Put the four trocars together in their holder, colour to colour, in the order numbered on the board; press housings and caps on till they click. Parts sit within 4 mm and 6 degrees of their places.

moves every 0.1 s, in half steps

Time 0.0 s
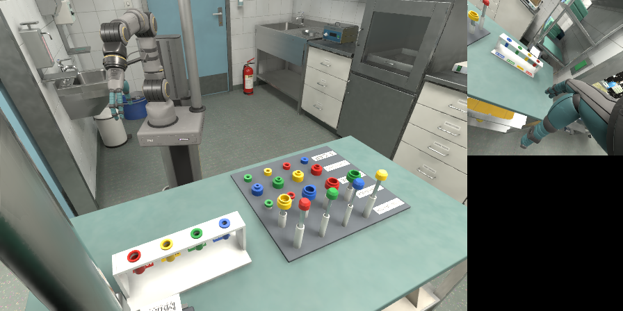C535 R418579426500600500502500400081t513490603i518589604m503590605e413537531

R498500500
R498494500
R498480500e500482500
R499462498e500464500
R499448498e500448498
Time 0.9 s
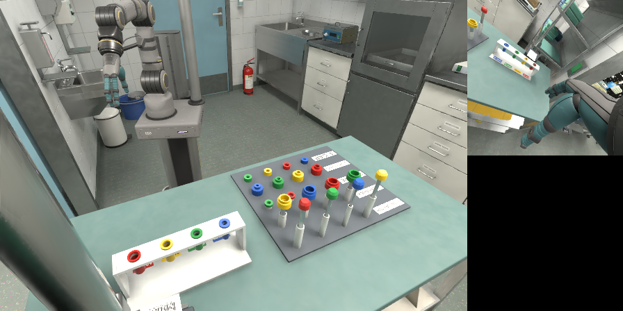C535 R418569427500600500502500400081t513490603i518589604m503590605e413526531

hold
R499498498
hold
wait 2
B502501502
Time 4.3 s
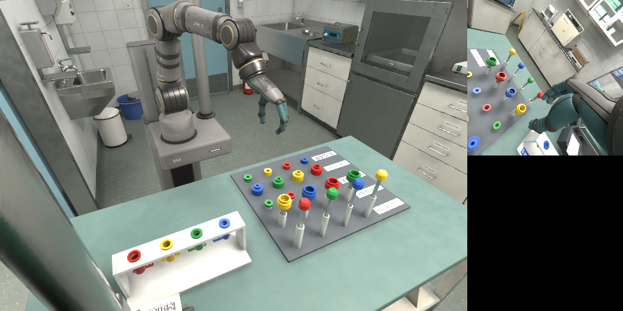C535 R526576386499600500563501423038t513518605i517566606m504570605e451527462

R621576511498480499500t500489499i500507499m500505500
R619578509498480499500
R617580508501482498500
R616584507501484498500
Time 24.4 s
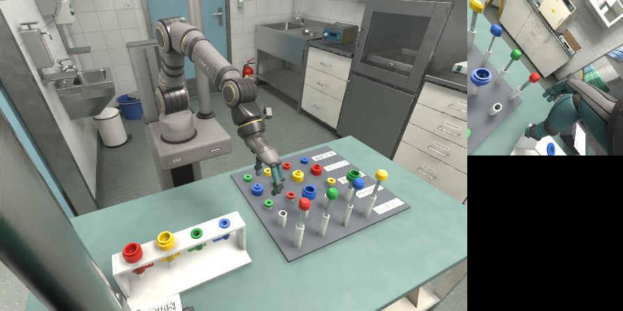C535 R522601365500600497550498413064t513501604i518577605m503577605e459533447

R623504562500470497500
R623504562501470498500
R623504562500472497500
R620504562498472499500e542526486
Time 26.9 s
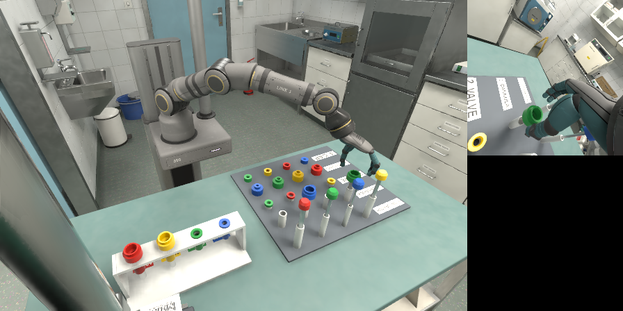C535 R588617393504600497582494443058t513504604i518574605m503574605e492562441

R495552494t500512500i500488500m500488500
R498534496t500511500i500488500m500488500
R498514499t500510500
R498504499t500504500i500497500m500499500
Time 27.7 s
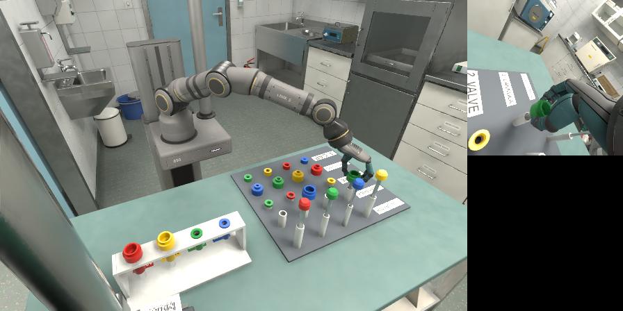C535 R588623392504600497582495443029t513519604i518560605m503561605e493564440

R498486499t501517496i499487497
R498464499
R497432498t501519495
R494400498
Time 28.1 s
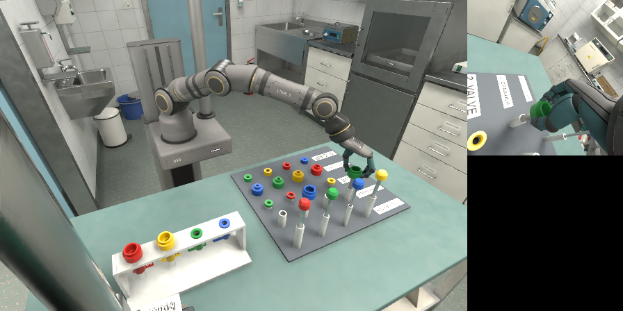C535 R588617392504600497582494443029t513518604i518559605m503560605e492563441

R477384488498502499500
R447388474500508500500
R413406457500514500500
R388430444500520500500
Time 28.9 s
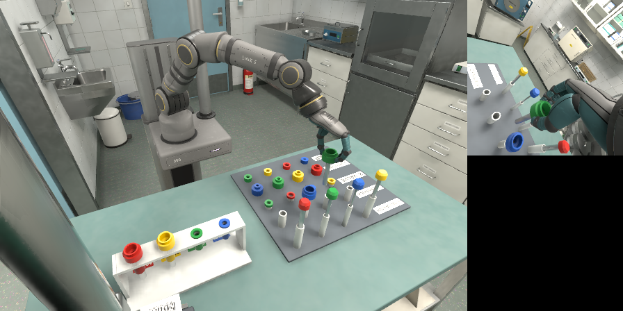C535 R558593377505600495570493429029t513518604i518559605m503560605e474542442

R368472434502528501500
R368476434502528501500
R366482436502528501500
R364486439500528500500
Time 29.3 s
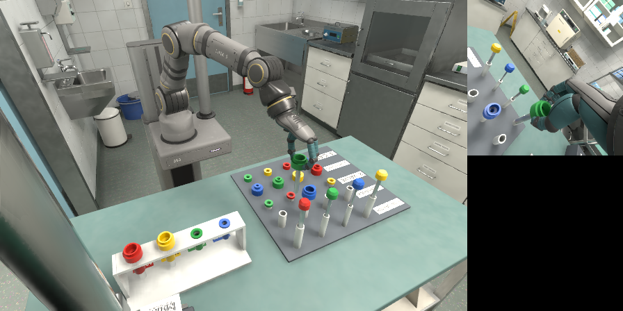C535 R536589366504600495558494419029t513518604i518559605m503560605e464536445

R362488442500530500500
R361490447500530500500
R361490447500530500500
R361492447500532500500
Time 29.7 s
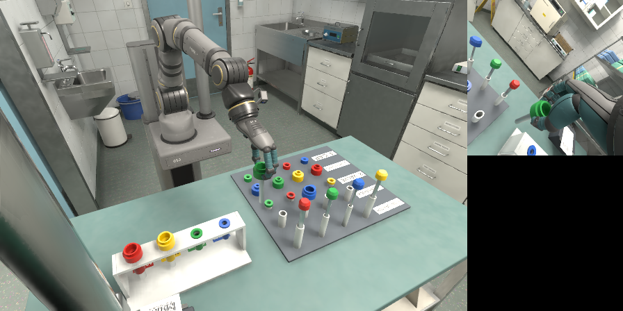C535 R513587357503600494543493410029t513518604i518559605m503560605e456532448

R361494447502532501500
R361496447502532501500
R364506449502530501500
R372518452500530500500
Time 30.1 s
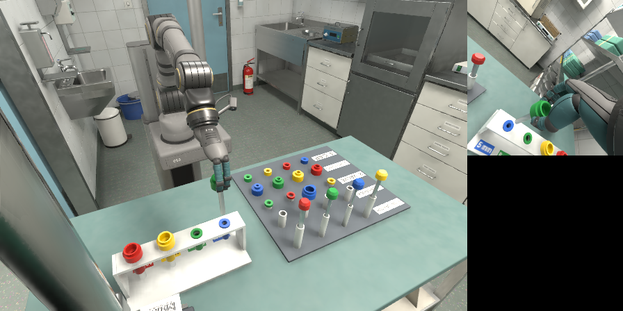C535 R490587349502600495526494404029t513518604i518559605m503560605e452531448

R393530460499526502500
R424542472499518502500
R456540483499510502500
R479528492500504500500
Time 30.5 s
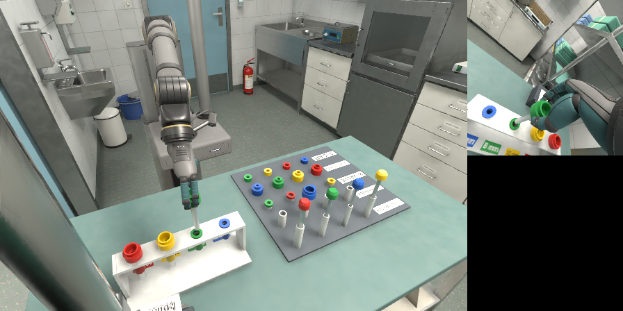C535 R478594344501600494516494401029t513518604i518559605m503560605e450532446

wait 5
R501498498
hold
R503500500
hold
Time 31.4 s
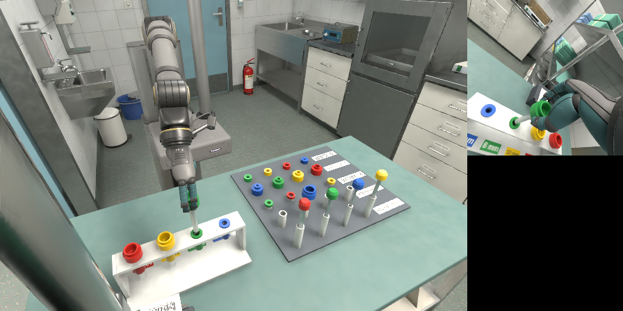C535 R477595344501600494516494401029t513518604i518559605m503560605e450532446

R500500500
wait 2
R498504499
R497510498
R497518498
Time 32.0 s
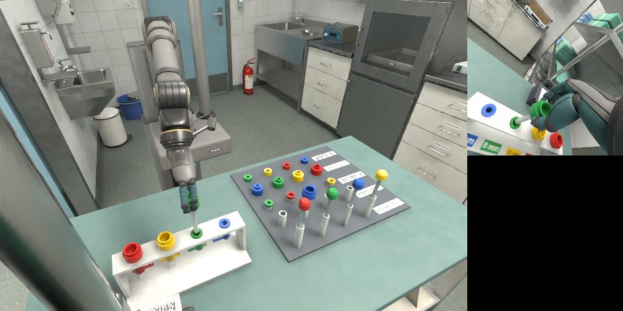C535 R477596344501600494516494401029t513518604i518559605m503560605e450532446

R497526498
R500544497502500501500
R502566497502500504500
R504586498
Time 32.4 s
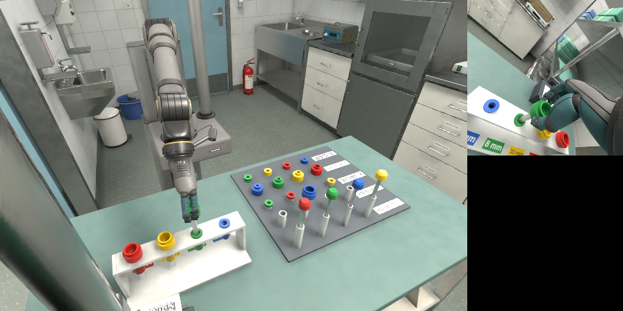C535 R477603343500600495516495401029t513518604i518559605m503560605e451533444

R504594498
R501584498502500501500
R498564499
R500536500
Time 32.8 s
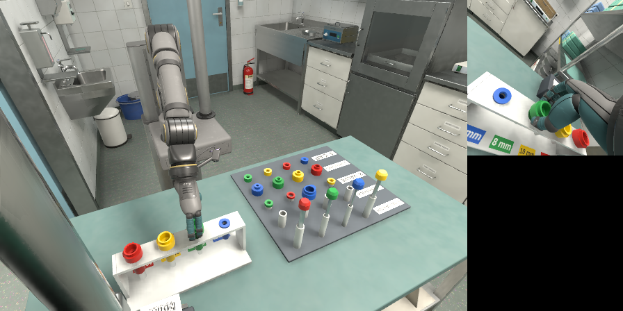C535 R478617343499600496516496401029t513518604i518559605m503560605e453536439

hold
hold
hold
R498498499t500515497i499491498m501495499
R498492499t500505499i500497499m500498499
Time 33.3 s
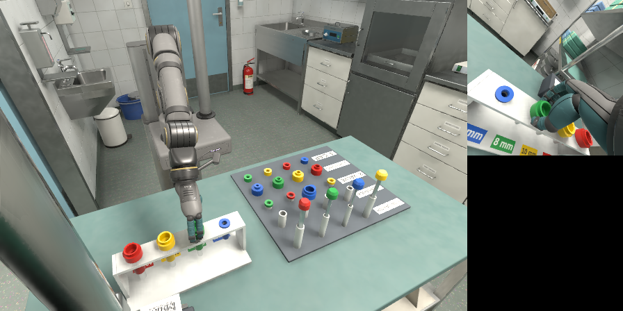C535 R478618343499600496516496401029t513518604i518559605m503560605e453537439

R498482499t500499500i500501500m500501500
R500468500t500499500i500501500m500501500
R505446504500498500500t500499500i500502500m500502500
R517428510500496500500t500498500i500502500m500503500
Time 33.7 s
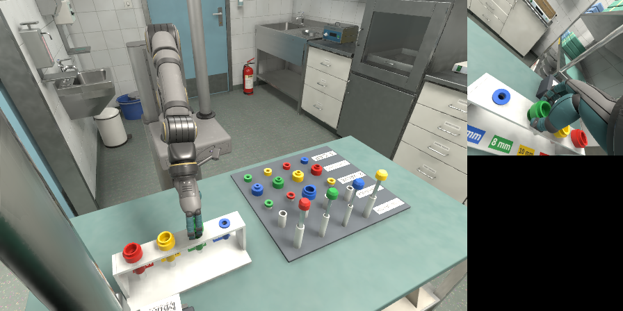C535 R478614344499600496516496401033t513516604i518561605m503562605e453535440

R548426525500488500500t500495500i500505500m500506500
R581438541500480500500t500490500i500511500m500510500
R608460556501474498500t500487500i500514500m500513500
R619478561503472500500
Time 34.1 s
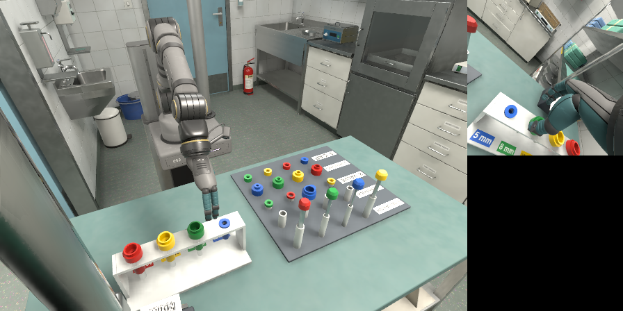C535 R489603349500600495525496403052t513507605i518572605m503572605e453533445

R622492566503470500500
R625500566502470501500
R624504567500470500500
R624506564500470500500e521506498
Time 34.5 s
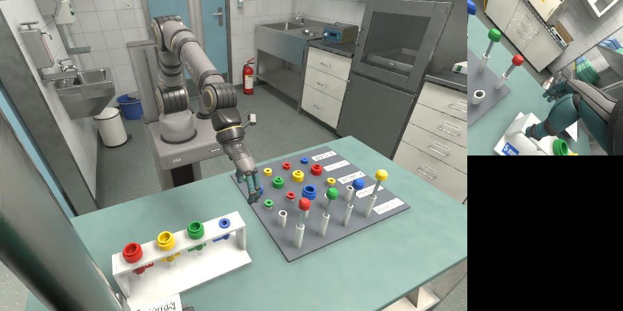C535 R509602360500600496541497409063t513501604i518577605m503577605e457532448

R622508566501470498500
R622510563503470500500
R621514565503470500500
R620520562503472500500
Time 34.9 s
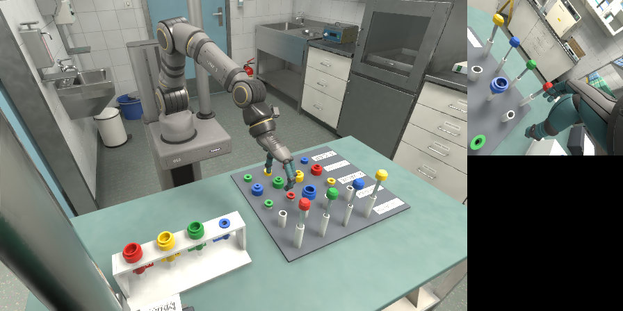C535 R530604371500600497556498417064t513501604i518577605m503577605e461534447

R615534549503476500500
R605546529503480500500
R579556507504488501500
R550554496
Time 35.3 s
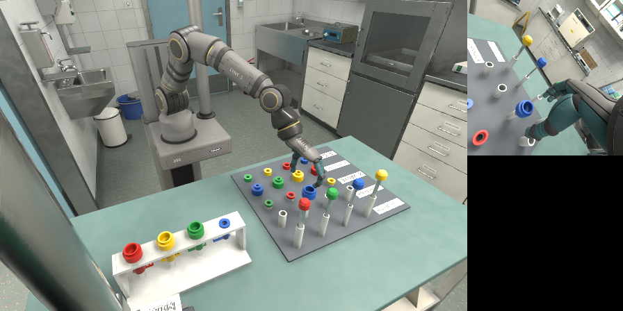C535 R548610377500600499566499425064t513501604i518577605m503577605e470540442

R525538493
R508518496500498500500
hold
hold
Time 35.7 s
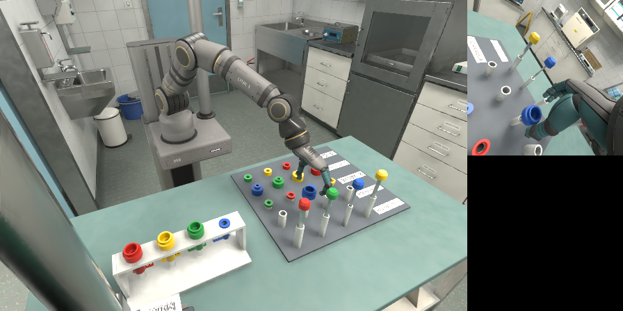C535 R551615377500600500567500425064t513501604i518577605m503577605e473543440

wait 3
R497500498
hold
hold
R497524498t500506500i500493500m501494500
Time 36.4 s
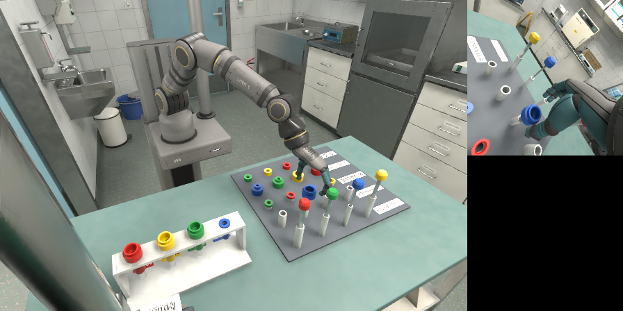C535 R551615377500600500567500426063t513501604i518577605m503577605e473543440

R498546499t500512500i500488500m501489500
R498552499t500512500i500487500m500488500
R500536500t500511500i500488500m500488500
Rt500510500i500495500m500490500
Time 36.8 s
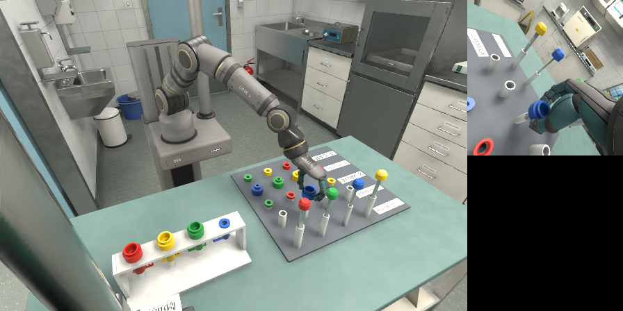C535 R551623377500600500567500426035t513515605i518561605m504563605e474545439

Rt500505500i500495500m500495500
Rt500501500i500498500m500500499
Rt501508498i500493499m500498499
Rt501517496i499489497m500495498
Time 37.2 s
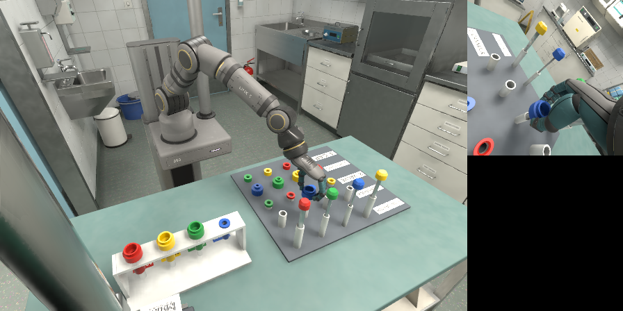C535 R551623377500600500567500426032t513517604i518560605m504561605e475545439

Rt501519495i499488497m500494499
R498488499t501520495i499486496m500492498
R498468499
R497436498i500486496
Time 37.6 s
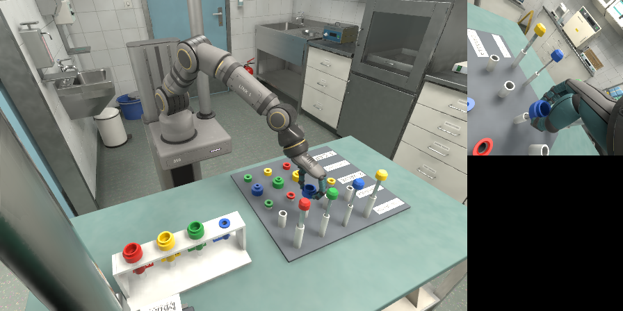C535 R551620376500600500567500426030t512517604i517559605m503560605e474545439

R497406498
R483390493500504500500
R458388480500510500500
R430400464500516500500
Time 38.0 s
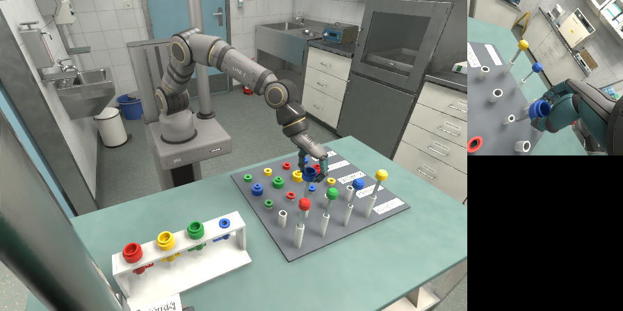C535 R547603375500600500564500424030t512517604i518559605m503559605e470541442

R406416452501520498500
R394432446501522498500
R383444443500524500500
R382454442500526500500
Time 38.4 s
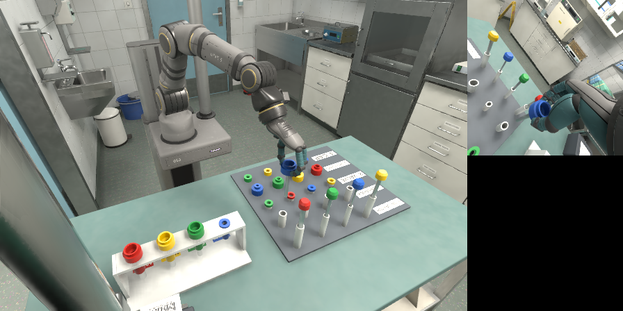C535 R530592366501600500554500416030t512517604i518559605m503559605e462536444

R379462442502528501500
R377468441502528501500
R373478443502530501500
R375492447500528500500
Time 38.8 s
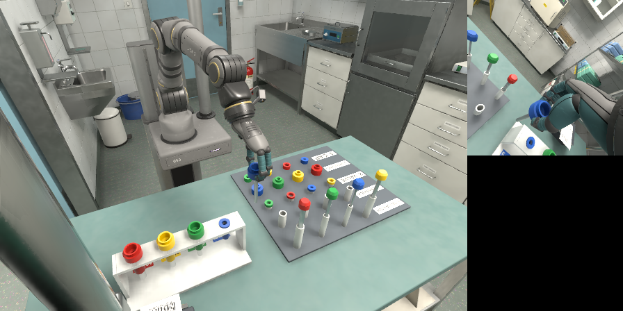C535 R510587357500600501540500408030t512517604i518559605m503559605e456533446

R382512452500528500500
R402530461499522502500
R430544474499516502500t503520495
R461540486
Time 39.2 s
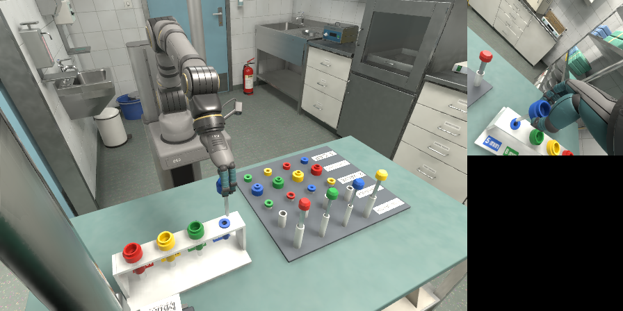C535 R494592351500600500528500404030t512517604i518559605m503559605e453533446

R482526494500504500500
hold
R498502499
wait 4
R501500498
hold
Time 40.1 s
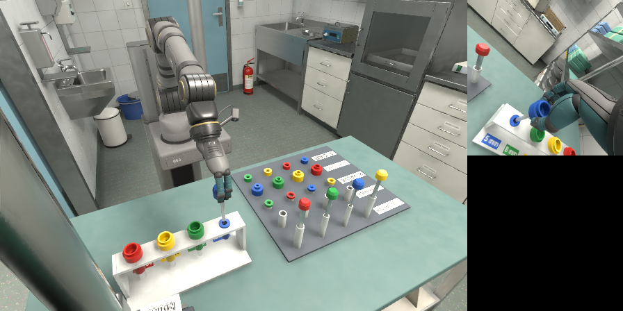C535 R493594350500600500527500404030t513517604i518559605m503559605e452533445

hold
hold
R498500496499500502500
R497502493496500502500
R497506493
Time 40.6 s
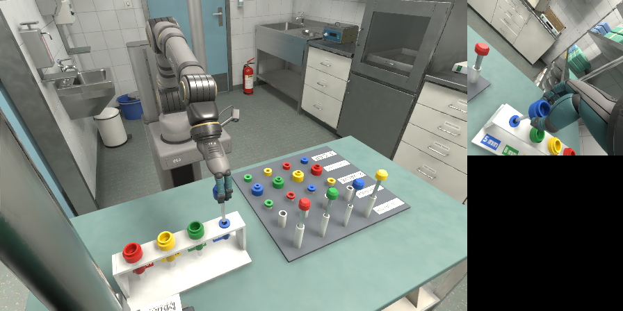C535 R493595350500600499527500404030t513517604i518559605m503559605e453533445

R498510496
R499516502499500502500
R500520503496500502500
R500516503
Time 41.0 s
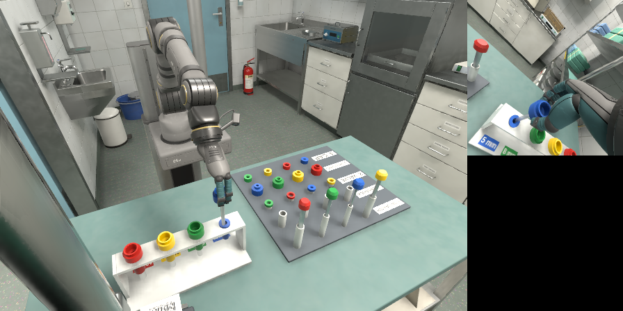C535 R493597349499600498527498404030t513517604i518559605m503559605e453533445

R500510503
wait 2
R498510499
hold
R498500499
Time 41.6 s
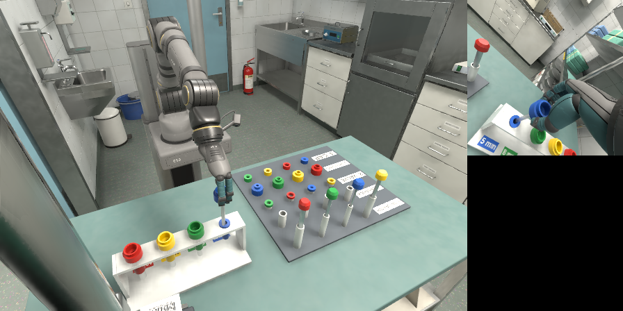C535 R493597350499600496527497404029t513517604i518559605m503559604e453533446

R498484499
R498478499
R500478497
R498488499
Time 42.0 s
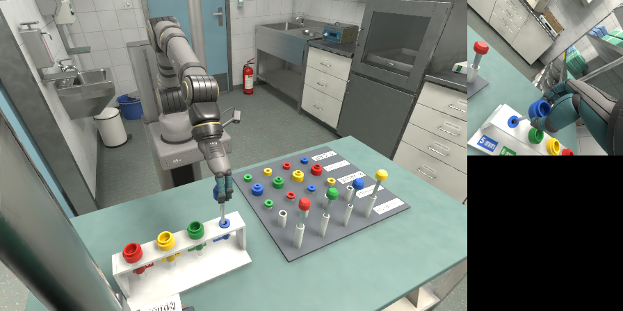C535 R493594350498600497527497404030t513517604i518559605m503559605e453532446

hold
hold
R497508498496500502500
R498514496490500503500
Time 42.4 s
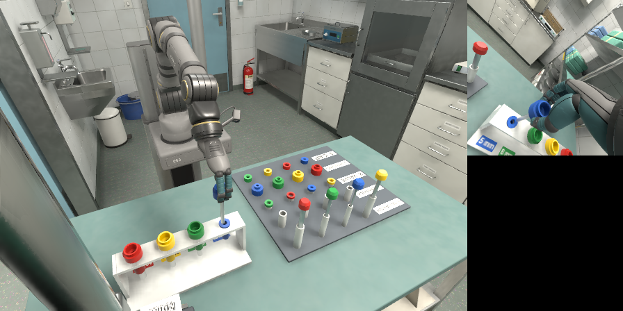C535 R493594349498600496527496404030t513517604i518559605m503559605e453532446

R498522499489500505500
R502524501490500503500
R502518504
hold
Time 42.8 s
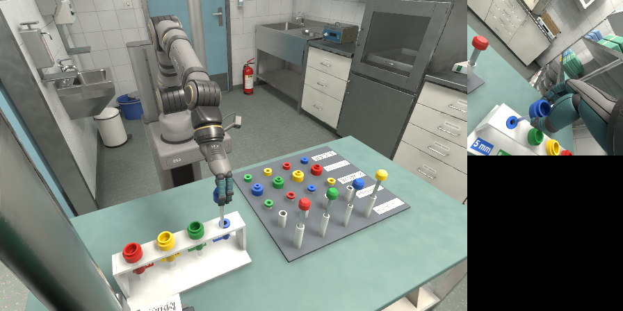C535 R493597350496599490527492404029t513517604i518559605m503559604e454532447

hold
hold
R497494498m501495499
R497480498
R497478498
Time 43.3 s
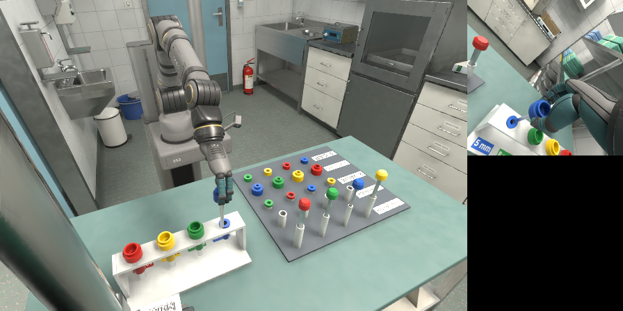C535 R493596350496599491527492404030t513517604i518559605m503559605e454532448

hold
R500492500
hold
hold
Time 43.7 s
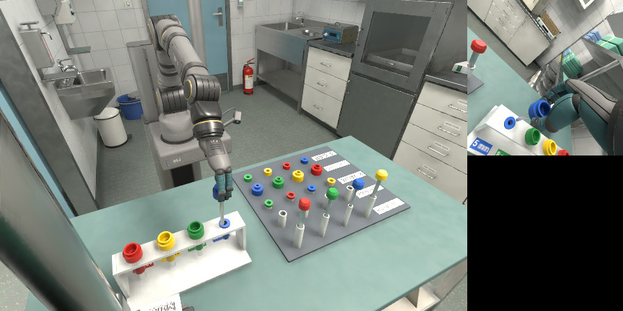C535 R493594350496599491527492404030t513517604i518559605m504559605e453532448

hold
R497506498495500504500
R497512498490500507500
R500522500487500508500
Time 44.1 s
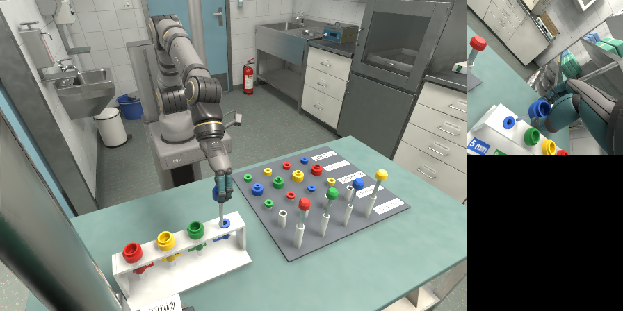C535 R493595349494599487527490404030t513517604i518559605m504559605e454532448

R500524503
R500520503495500504500
hold
hold
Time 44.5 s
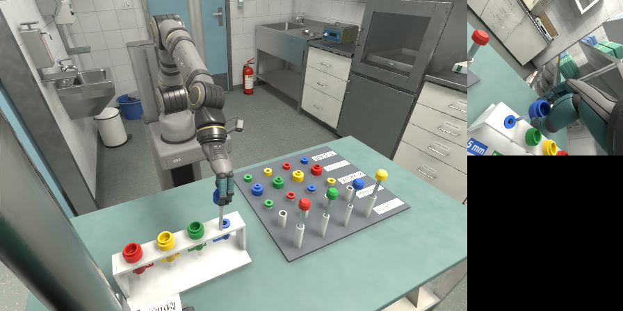C535 R493598350492598484528487405030t513517604i518559605m504559605e455531449

hold
hold
R498486499
R498472499
R500470497
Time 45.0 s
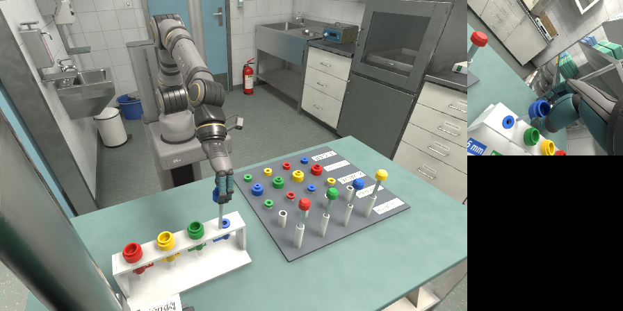C535 R493595350491598484528487405030t513517604i518559605m504559605e455531449

R500480500
hold
hold
hold
R500498500509500494500
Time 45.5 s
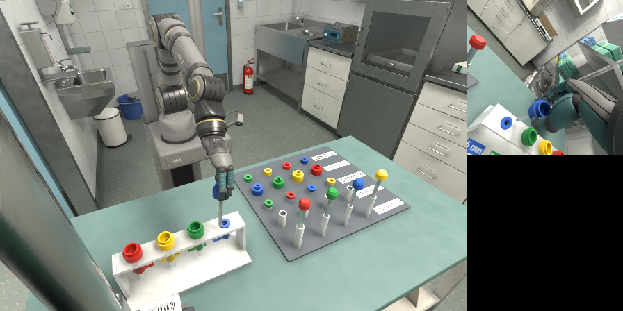C535 R493594350491598484528487405030t513517604i518559605m504559605e454531450

R500498500516500492500
R500498500516500492500
hold
R500500500504500498500
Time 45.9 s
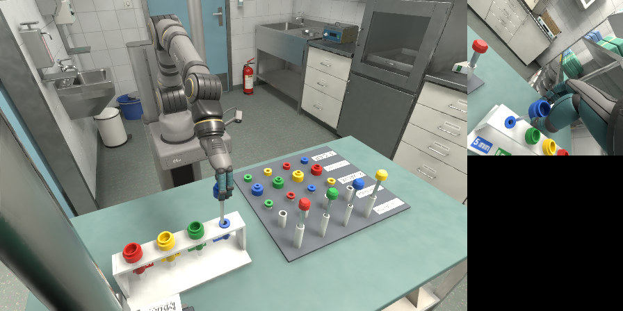C535 R493594350495600491527493404030t513517604i518559605m504559605e454532448

hold
hold
hold
R498506499
R500514500
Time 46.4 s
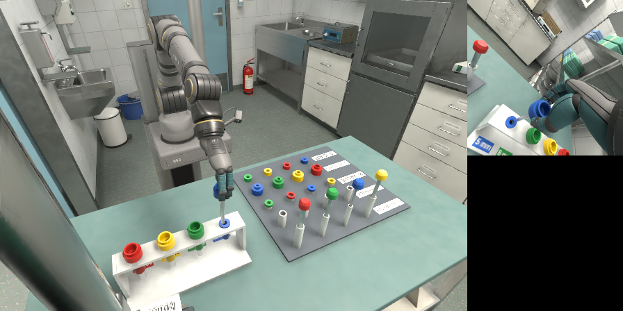C535 R493594350496600492527494404030t513517604i518559605m504559605e454532448

R500524500
R500526500
R498520499
hold
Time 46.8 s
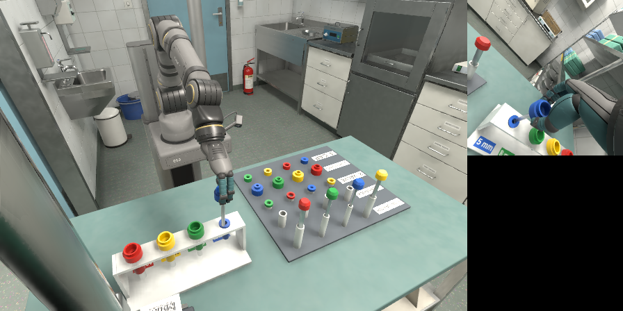C535 R493597350496600492527493404030t513517604i518559605m504559605e454532447

hold
hold
R498494499
R498480499
R498478499
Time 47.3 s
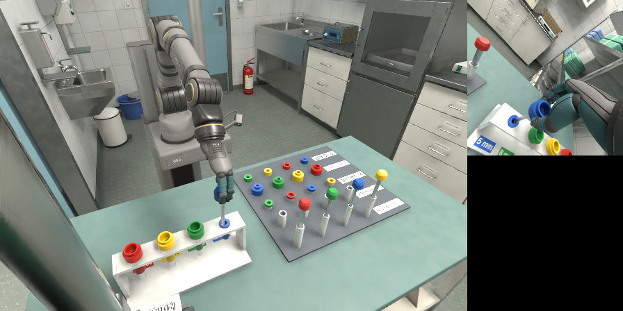C535 R493596350496600492527494404030t513517604i518559605m504559605e454532448

R498482499
R498492499
hold
hold
hold
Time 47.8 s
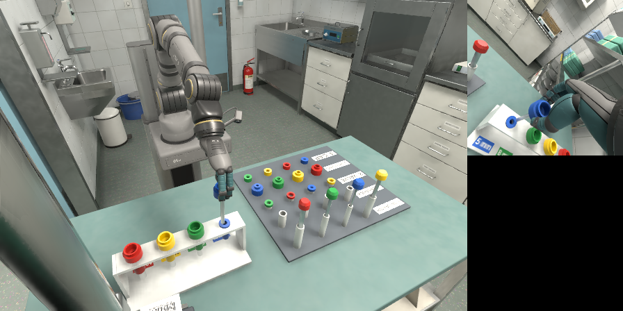C535 R493594350496600492527494404030t513517604i518559605m504559605e454532448

R500500503504500498500
R503504507508500496500
R503506507508500496500
R500510503t503521495i498486497
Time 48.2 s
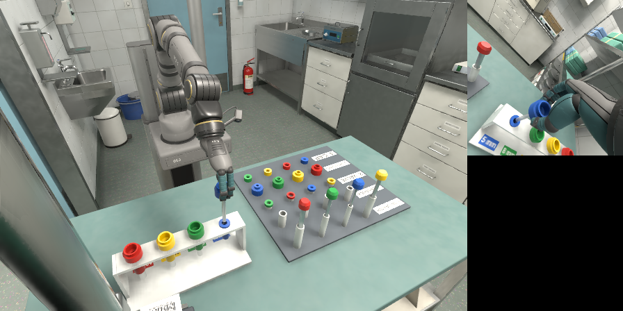C535 R494595351497600495527496404030t513517604i518559605m504559605e453532448

R498516496504500498500
R496522495504500498500
R496518495504500498500
hold
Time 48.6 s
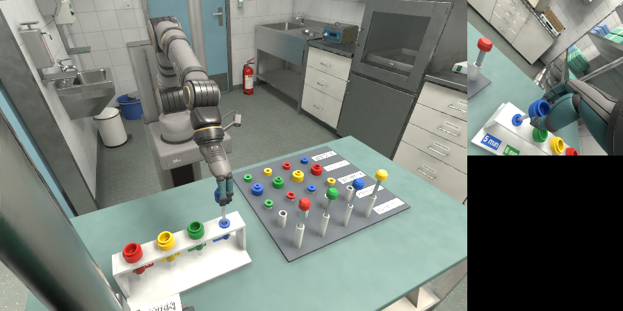C535 R493598351498600498527498404030t514518605i517560606m504560605e453532446

hold
hold
R498526496504500498500
R497556493507500497500
R497586493
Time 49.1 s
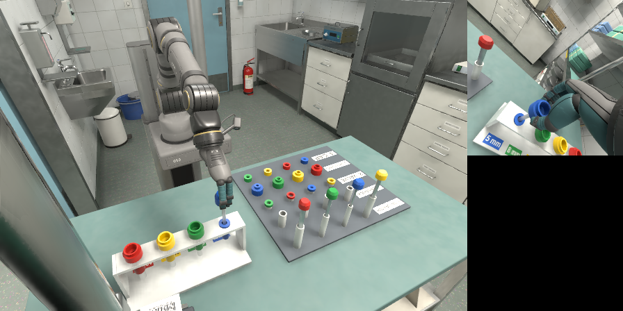C535 R493601350499600499527500404030t514518605i517560606m504560605e454533444

R498596496t501520494
R498584499
R500562500
R500534500
